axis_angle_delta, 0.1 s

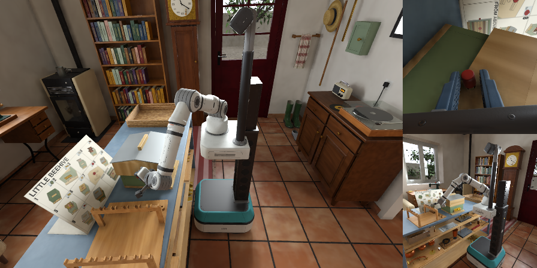R 473 434 949, 71 -55 -43, 50 -2 86, 26. Base. Camera 105 1107 1647, 5 -83 -55, -100 -3 -4

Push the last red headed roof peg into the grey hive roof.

position: 0.0 1.2 0.0
